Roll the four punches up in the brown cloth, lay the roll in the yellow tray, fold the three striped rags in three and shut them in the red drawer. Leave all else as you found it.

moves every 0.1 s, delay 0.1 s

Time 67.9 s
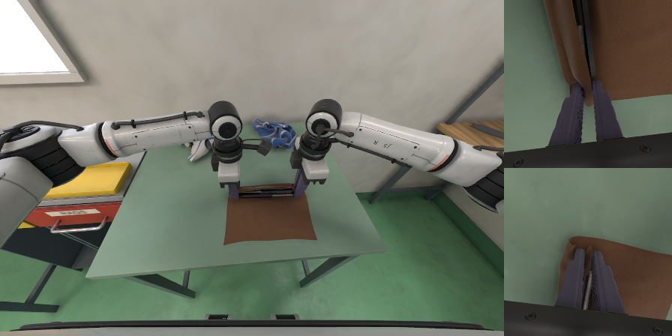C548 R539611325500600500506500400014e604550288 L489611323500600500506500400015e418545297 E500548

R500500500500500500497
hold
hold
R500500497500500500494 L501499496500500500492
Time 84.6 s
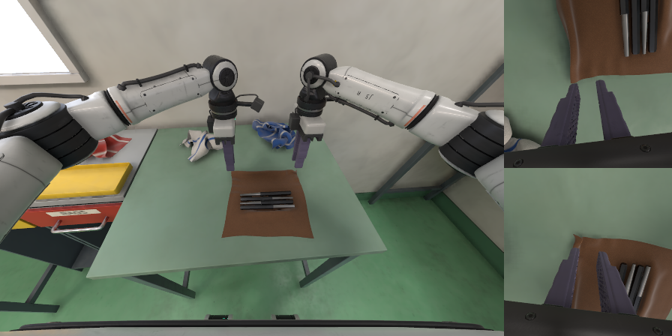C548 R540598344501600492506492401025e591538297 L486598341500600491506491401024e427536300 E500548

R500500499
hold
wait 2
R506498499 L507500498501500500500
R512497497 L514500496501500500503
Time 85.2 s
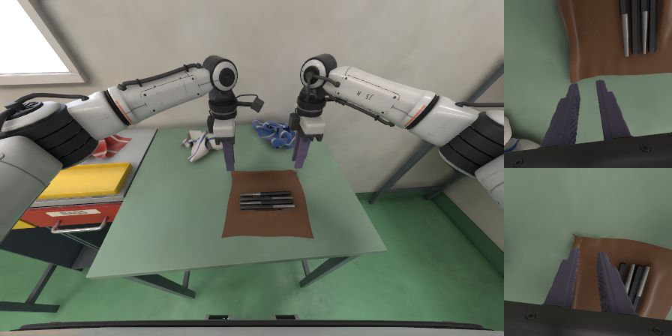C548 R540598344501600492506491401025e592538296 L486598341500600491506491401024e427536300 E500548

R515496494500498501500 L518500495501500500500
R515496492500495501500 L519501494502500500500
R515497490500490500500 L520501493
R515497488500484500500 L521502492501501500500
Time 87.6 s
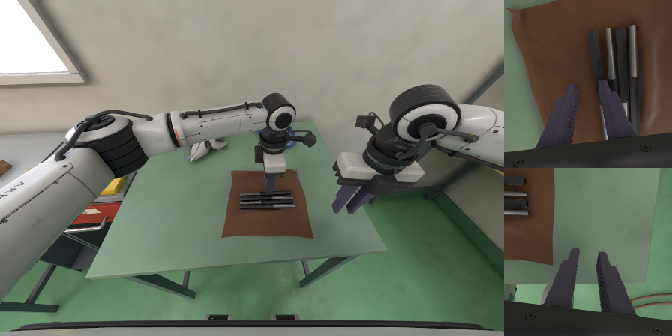C548 R560595300500600500600500497025e627538268 L516610328500600500505500400030e446543301 E500548

hold
R500500500500500500500
hold
hold
L500501502
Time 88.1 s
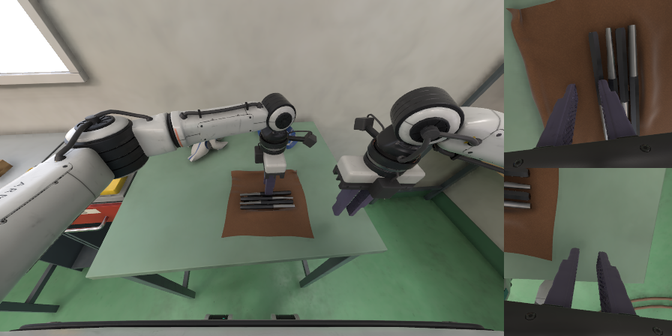C548 R560595300500600500600500498025e627538268 L516610328500600500505500400030e446543301 E500548

L500501504
L500501505
L500501505
L500501505
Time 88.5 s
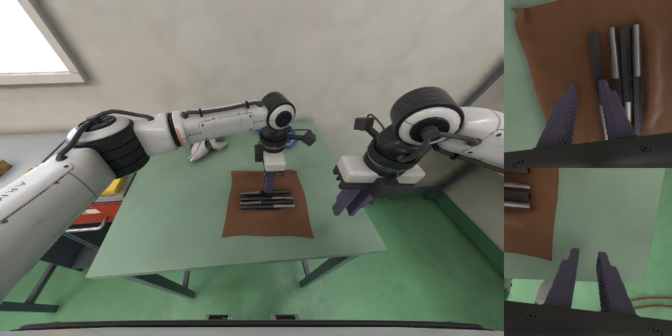C548 R560595300500600500600500498025e627538268 L516610330500600499505499400030e446542301 E500548

L500501505
L500501505
L500500504
L500498503
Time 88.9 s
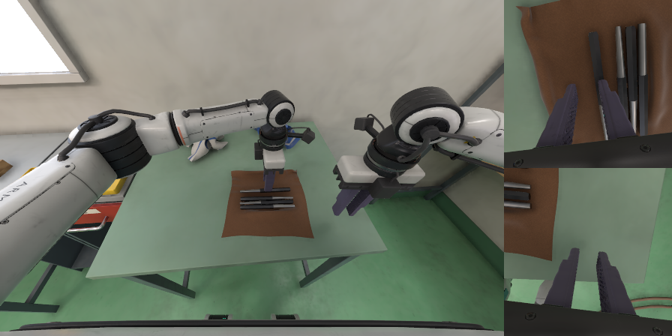C548 R560595300500600500600500498025e627538268 L516610332500600499505499400030e447542301 E500548

L500496500
L500497496
L500498492500500500496
L501499490
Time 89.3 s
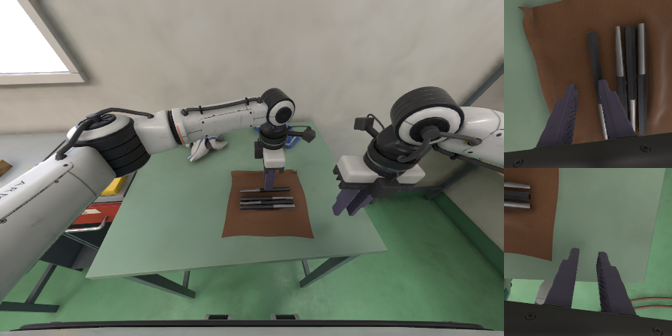C548 R560595300500600500600500498025e627538268 L516609330500600500505500400030e446542301 E500548

L500500490
L500500494
hold
hold
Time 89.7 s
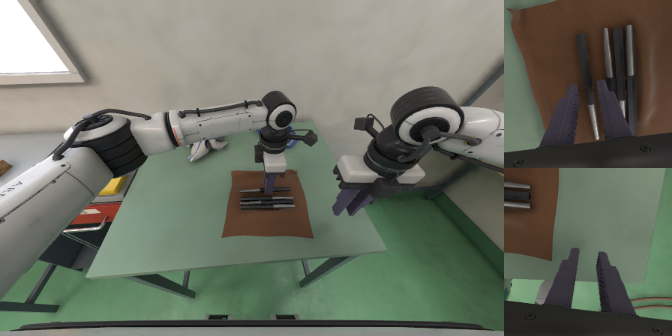C548 R560595300500600500600500498025e627538268 L516609328500600500505500400026e445542301 E500548

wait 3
L500504500
L500508500500500500496e500500500
L500509500
L501507500
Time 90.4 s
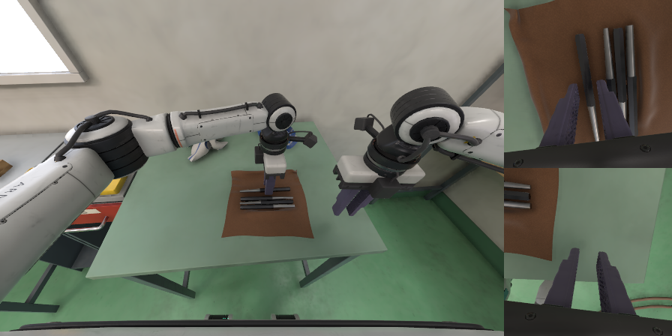C548 R560595300500600500600500498025e627538268 L516611328500600500505500400026e446543301 E500548

L500505499
hold
hold
L500500500500500500478
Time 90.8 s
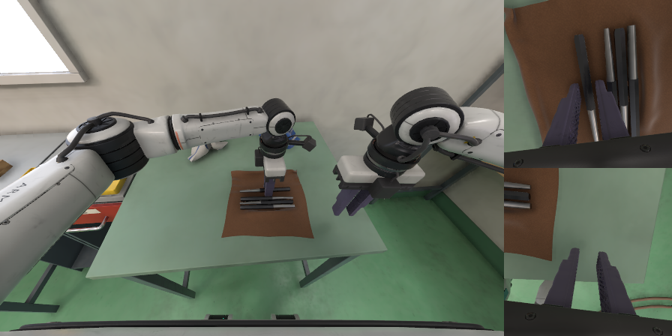C548 R560595300500600500600500498025e627538268 L516613327500600500505500400022e445543301 E500548

hold
hold
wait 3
L500496499
L500491498500501500500
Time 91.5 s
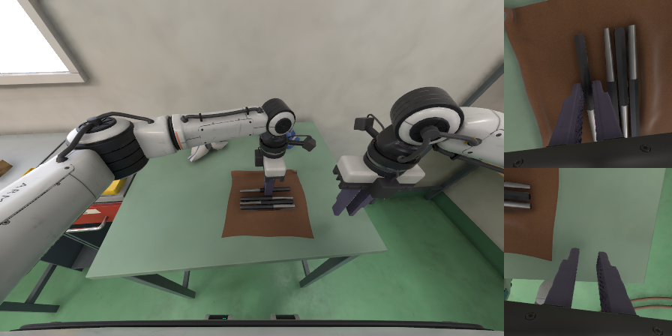C548 R560595300500600500600500498025e627538268 L516612327500600500505500400013e445543301 E500548

L500489496
L501490493
L501491490500501500500
L501492488
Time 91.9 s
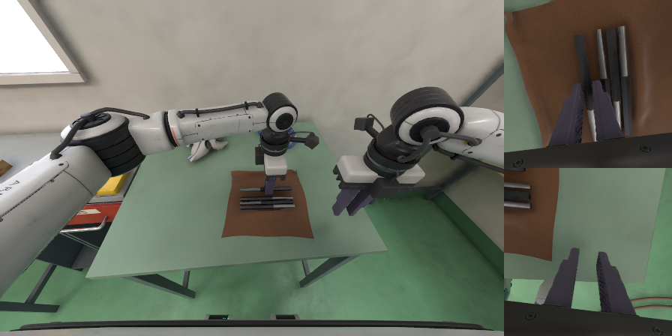C548 R560595300500600500600500498025e627538268 L516608324500600500504500400013e444541301 E500548

L501494486
L501497486
L501500487
L501502488500501500500
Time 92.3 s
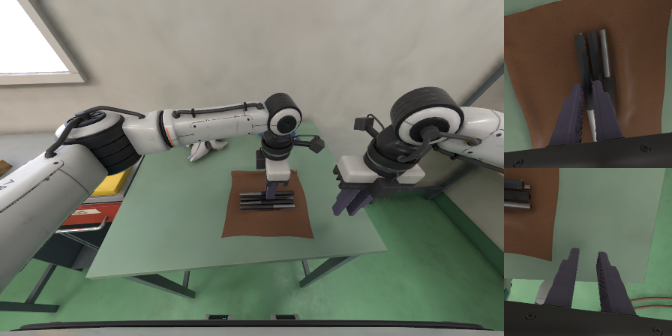C548 R560595300500600500600500498025e627538268 L517606318500600500503500400013e443541301 E500548

L500505491
L500507494
L500505497
L501503499
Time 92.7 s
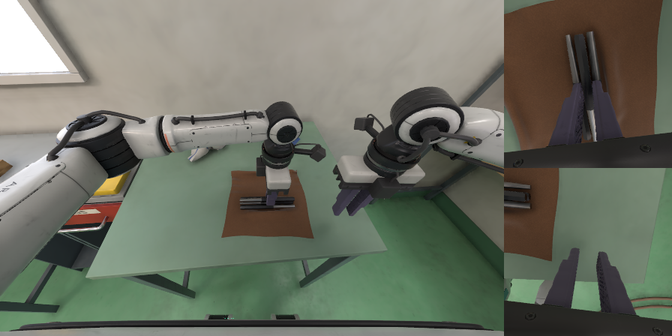C548 R560595300500600500600500498025e627538268 L517609315500600500502500400013e443543301 E500548

hold
L500501500
hold
hold
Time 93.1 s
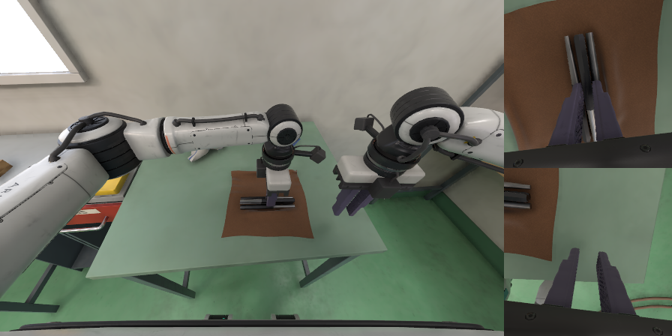C548 R560595300500600500600500498025e627538268 L517609315500600500502500400013e443543301 E500548

hold
L500500500500500500510
L500500500500500500505
hold
hold
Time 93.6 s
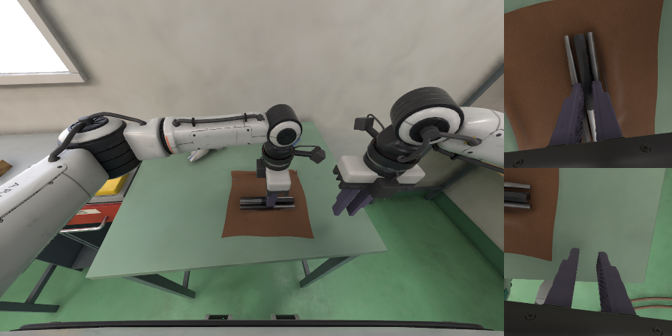C548 R560595300500600500600500498025e627538268 L517609315500600500502500400014e443543301 E500548

hold
hold
hold
hold
R498501498 L500489500
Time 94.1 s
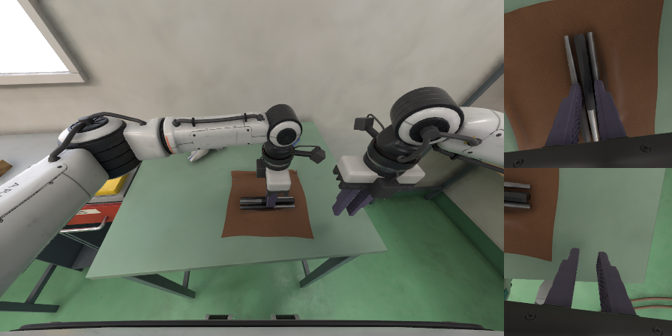C548 R560595300500600500600500498025e627538268 L517609315500600500502500400018e443543301 E500548

R496502495 L499480500500502500500
R494503493 L497482498500508500500
R493503494 L493489495500515500500
R492503494e498497504 L490492493500518500500
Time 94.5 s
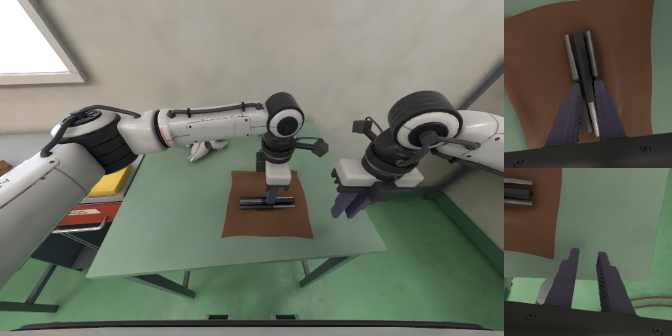C548 R558596298500600500600500498025e627539269 L516603315500600500494500400018e441540301 E500548

R492503494e496498505 L489494491500518500500e487495500
R492503495 L488496490499518500500e488493500
R491504495 L487497489499518500503e486497499
R490504494500501500500 L486498487500518500500e484501498
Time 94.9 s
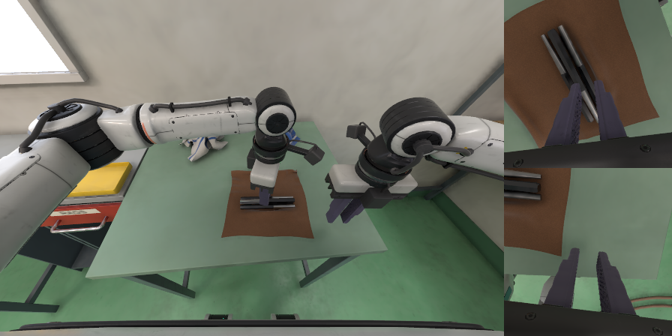C548 R555597295500600500600500498025e625538271 L511600311500600500466500406018e435537301 E500548

R490504494 L485499486500518500500e485500498
R490505495 L485500486500518501500
R490505496 L485500487500518501500
R489505496 L485501486499518500500
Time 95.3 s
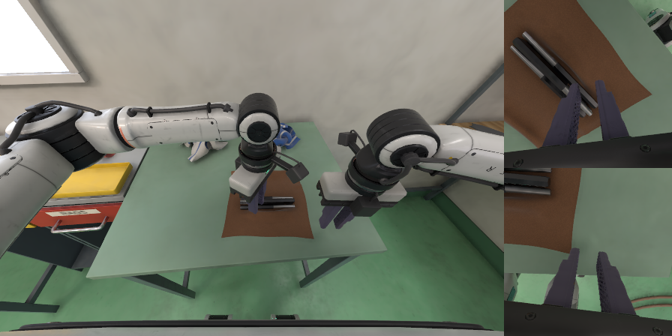C548 R550600293500600500600500497025e622540275 L504600305500600501441501419021e428538300 E500548

R489506495 L484502486499518500500
R490506496 L485503486500518500500
R491506496 L486504486500518501500
R491506497 L486505486500519501500
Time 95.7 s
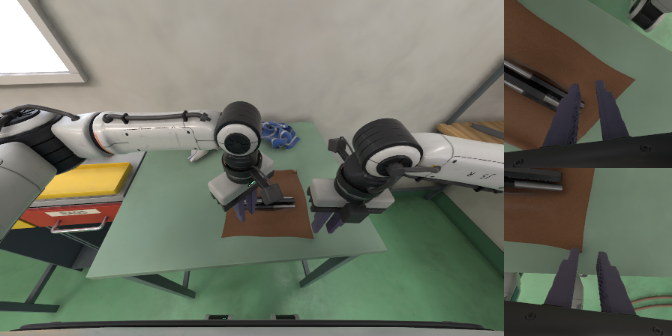C548 R546602291500600500600500497025e619542278 L497601299501600500421501439021e421539298 E500548

R491507497 L486506487499518500500
R492507497 L487507488499518500500
R493507498 L488508489500518500503
R494508499 L489509490500518500500
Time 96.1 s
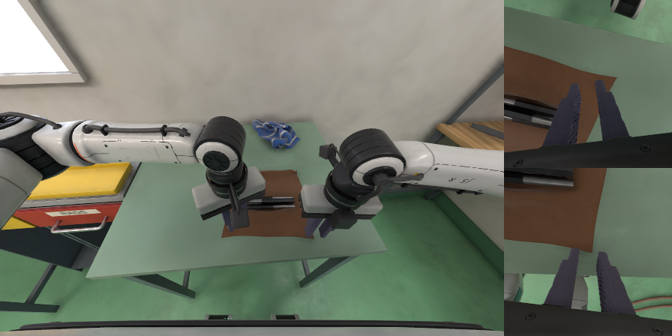C548 R542606290500600500600500497025e616544280 L491604293500600500407500463021e415541296 E500548

R495508499 L491510492500518501500
R496507499500501500500 L493511494500518501500
R497506499 L495511496500517500500
R498504499 L497507498500510500500
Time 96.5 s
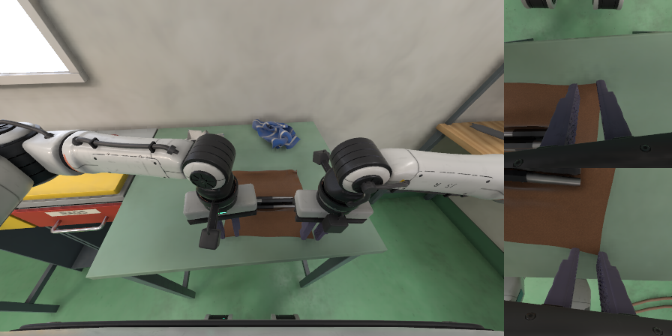C548 R540609289500600500600500496025e614546282 L488608290500600500400500491024e412543295 E500548

L499502499500503500500
hold
hold
hold
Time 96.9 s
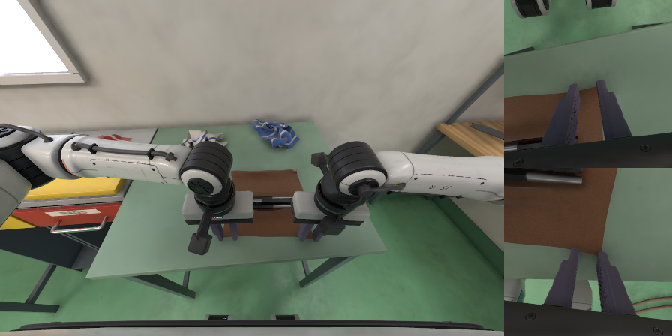C548 R540610289500600500600500496025e614547282 L487610289500600500400500496024e412543295 E500548

hold
R500504500 L500504501
R500508500 L500507502
R499509500 L500509501
R499508500500500500495 L500508501500500500495
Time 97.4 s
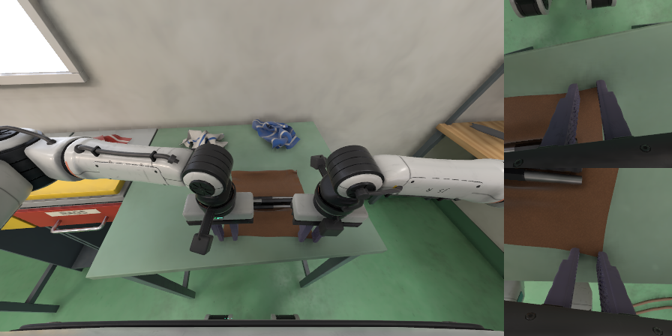C548 R539612289500600500600500496025e614548281 L487612290500600500400500496024e412544294 E500548

R499505500 L501505501
R498502500500500500491 L502502500500500500491
L502501500
R498501500500500500490 L502501500500500500496
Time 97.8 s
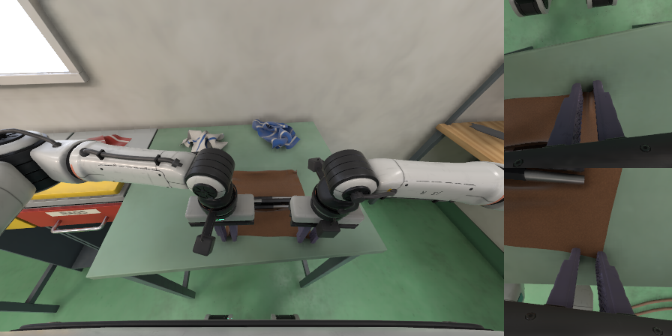C548 R538613289500600500600500497016e613549282 L488613290500600500400500496016e413545295 E500548

R498501500 L502501500
R498501500500500500496 L502501500499500500497
R498501500 L503501500
R498501500499500500497 L503501500500500500497
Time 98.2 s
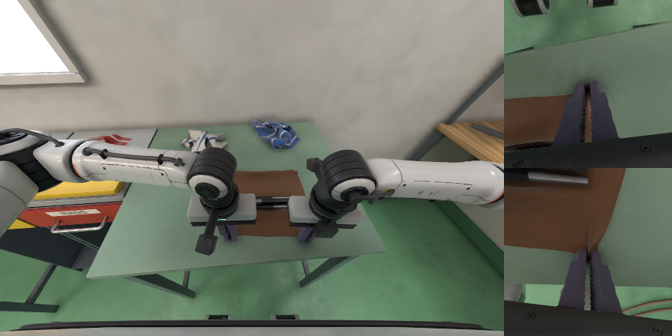C548 R538613289500600501600500497007e612549282 L489613290500600500400500496008e414545295 E500548

R498501500
R498501500 L502501500
R498501500 L502501500
L502501500
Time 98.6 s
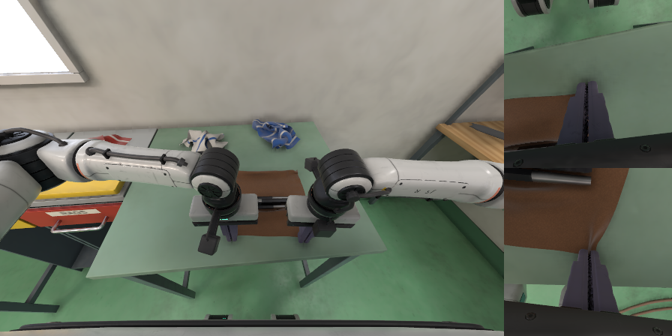C548 R537613289500600500600500497003e612549283 L490613290500600500400500496002e415545295 E500548

hold
hold
hold
R500496501 L500496500
R500489502 L500489501499500500500
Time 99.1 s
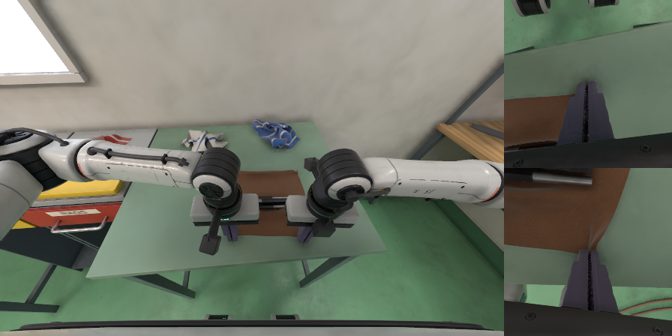C548 R537613289500600500600500497003e611549283 L490613290500600500400500496002e415545296 E500548

R500482505497500500500 L500483504497500500500e498489501
R500477508494499500500 L500480507494500500500e498488501
R500476512492498500500 L500478511492500500500e498490501
R499476517491498500500 L500478515491500500500e502491502
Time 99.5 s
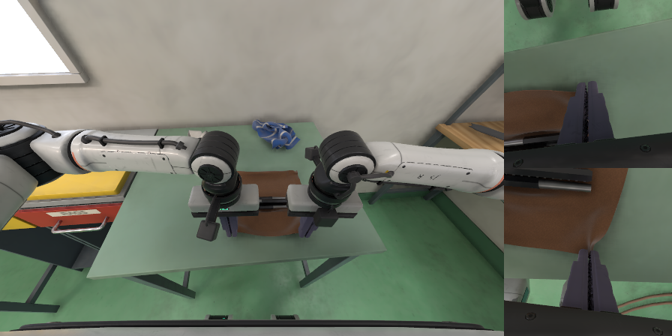C548 R537605292500600494600500498003e610544285 L490606292500600494400500496002e414541296 E500548

R499478522490499500500 L499480520490500500500e503493502
R500482525489499500500 L499483524489500500500e507495503
R500487528489499500500e485485512 L500488526489500500500e511496504
R500493529489498500500e482483513 L500493526489500500500
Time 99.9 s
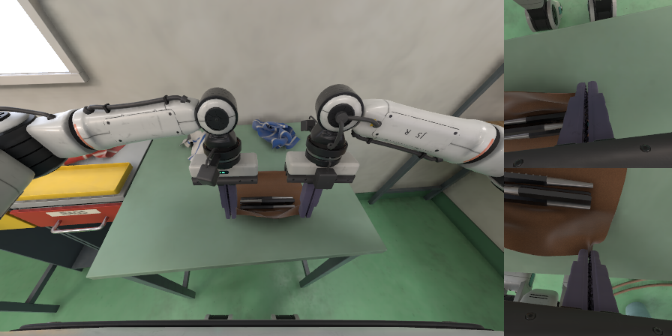C548 R536596302500597478600500500003e604539290 L489597302500597478400500496002e418538297 E500548

R500498529490498500500e481486512 L499499526489500500500
R499503527490499500500e477486513 L499503525490500500500
R499509525490500500500e474492513 L500508524490500500500
R500513523490500500500e472501512 L500512521489500500500e526503505
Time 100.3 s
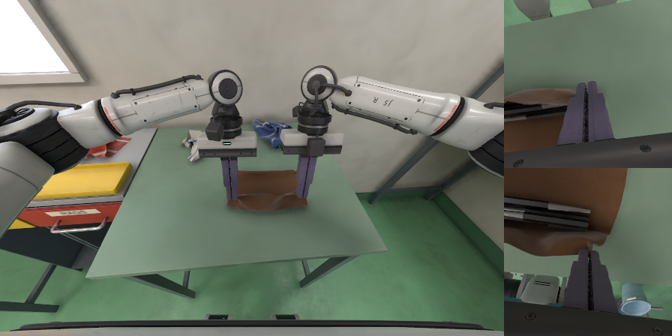C548 R536595314501592461600500502003e594534296 L489596313501592461400499497002e427539300 E500548

R501515518490500500500e472504510 L499514517490500500500e523501503
R500515513492500500500e475503508 L499513512493500500500e521503503
R500509507496500499500 L500508506496500500500e513502501
Le504502500
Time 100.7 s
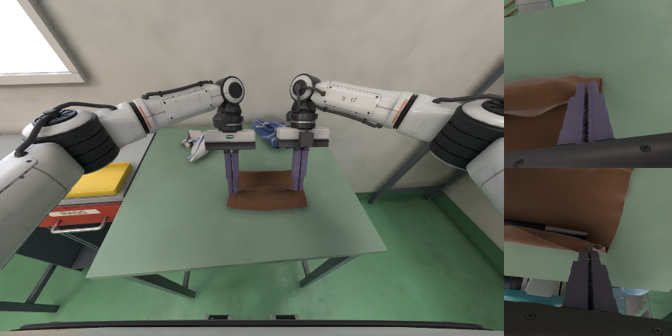C548 R536601321501586448600500502003e583535299 L489602319501585448400499497002e436540301 E500548

hold
hold
hold
R500506502497500500500 L500506503497499500500
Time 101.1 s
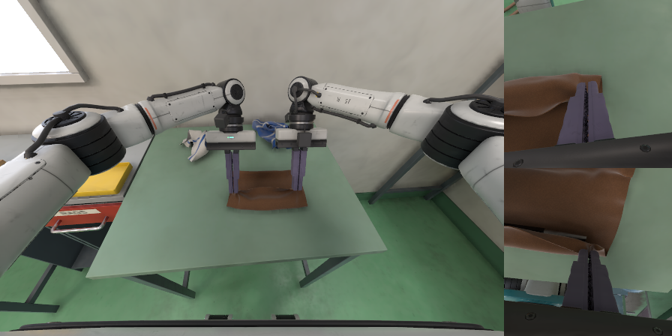C548 R536602322501586448600500502003e583535299 L489602319501585448400499497002e436541301 E500548

R500512504493500500500 L500511505493499500500
R499515502492500500500 L500514504492500500500
R500513500493500500500 L500512501493501500500
R500507499 L500506499
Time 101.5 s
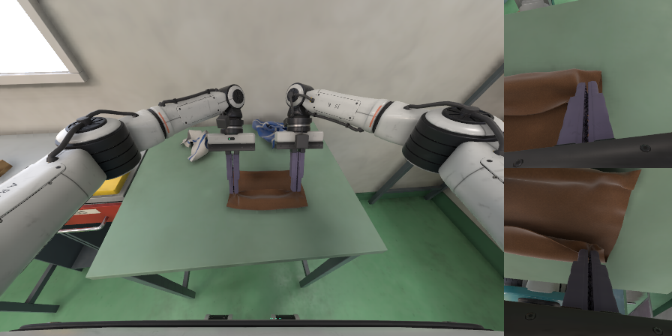C548 R536606322501580440600500502003e575541301 L489607321502580440400499496003e446545300 E500548

hold
R500500500
hold
hold
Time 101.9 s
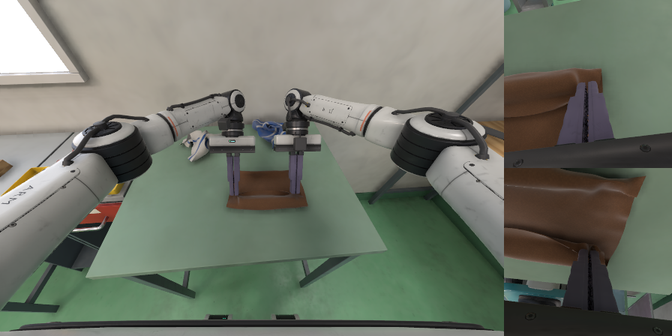C548 R536607322501579439600500502003e575541301 L489608321501579438400499497003e446545301 E500548

R503501501500500500510 L497500501500500500509
R505501501499500500518 L495501501500500500517
R505501501 L495501501
R504501501500500500524 L496501500500500500518
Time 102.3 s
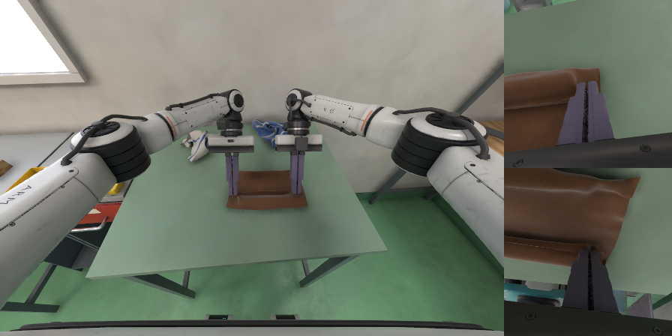C548 R537608323501579438600500502003e575541301 L488608321501579439400499497018e445545301 E500548

R504500501 L496501500
R503500501 L497501501
R502500500 L498500501
hold
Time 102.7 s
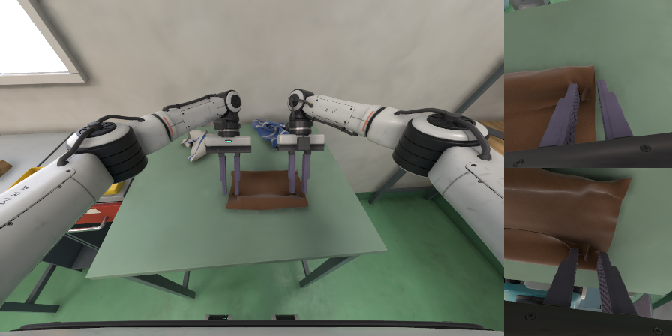C548 R539608323501579438600500502027e576541301 L486608321501579439400499497026e444545301 E500548

R500500500
hold
R500500501501500500500 L500500501
R500497508504500500500 L500497508504500500500
R500493516508500500500 L501493516509500500500
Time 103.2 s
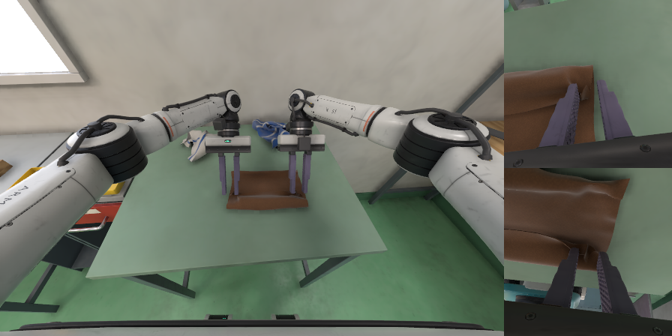C548 R539608323501580440600500502027e576540301 L486608322501579439400499497026e444545301 E500548

R499491521514500500500 L502491522514499500500
R500491524518500500500 L502492524517499501500e484482501
R500492526519500501500 L502492526519500501500
R500493527519500501500 L503493528519500500500
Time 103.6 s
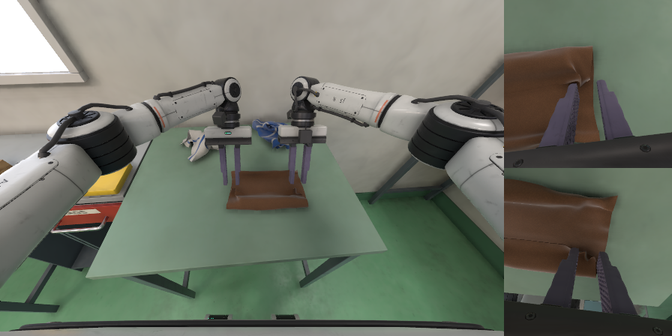C548 R539604333501591459600500502027e582534300 L487604332501591458400499496026e438538301 E500548

R500495527519500500500 L502495528519500500500
R499498526519500500500 L501497527519500500500
R498500523519500501500 L500500524519500500500
R499501520518500501500 L500502520518500500500
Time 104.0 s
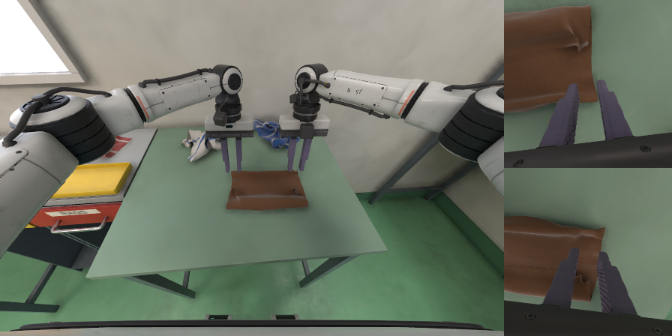C548 R539603345501599487600500502027e589530298 L488602344500599486400500496026e432534301 E500548

R499501512511500501500 L500501512511500500500
hold
hold
hold
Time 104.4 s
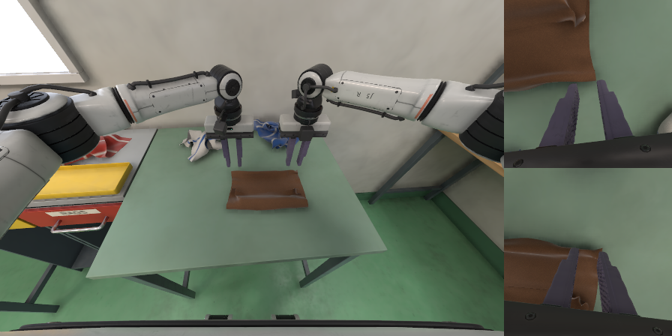C548 R538603349500600500600500502027e592529296 L488603348500600500400500496026e429533300 E500548

hold
hold
R501506501 L501506501
R502513503 L503513501e503503500
R502517503 L504517501
